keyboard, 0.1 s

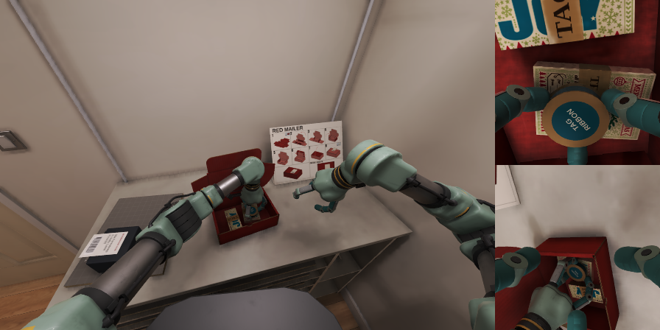R 204 414 366, -21 89 41, -42 30 -86, 69, tips 0 -42 146, 36 21 147, -37 21 147. L 17 599 447, 0 100 0, -68 0 73, 48, tips 0 30 146, 29 -17 146, -28 -16 146. Base. Camera 634, 0 62 79, 100 0 0

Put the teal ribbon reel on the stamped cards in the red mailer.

R> a7 r2 w4 L> x14 thumb 0 3 1 index 3 -2 1 middle -4 -2 2
